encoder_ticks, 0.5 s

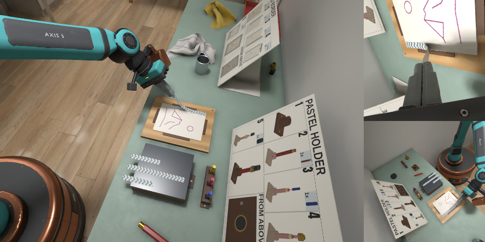R joints -55 12 104 -52 46 -6, 610 568 95, 71 3 -71, -70 -3 -71, 0. Camera 735 85 662, -8 55 -83, 96 27 9
1421,2183,3229,1461,2570,1977,0

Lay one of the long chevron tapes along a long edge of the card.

1407,2192,3277,1415,2546,2050,12
